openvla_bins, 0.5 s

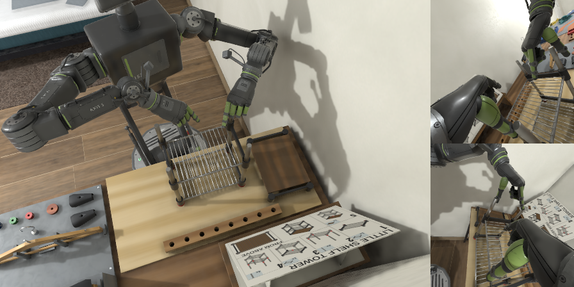R -119 -89 1026, 13 36 92, 97 14 -19, 72, tips 15 -12 123, 15 106 124, 6 44 75, -10 40 66, -22 39 60. L 51 -89 999, -19 77 61, 38 -51 77, 69, tips 15 12 123, 16 -102 125, 6 -43 74, -10 -40 66, -21 -39 60. Base. Camera 1208, -1 -47 -88

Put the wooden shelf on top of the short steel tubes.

128 128 128 128 128 128 191 128 128 128 128 128 128 128 128 128 128 128 128 128 128 128 128 128 128 128 128 128 186 128 128 128 128 128 128 128 128 128 128 128 128 128 128 128 129 126 135
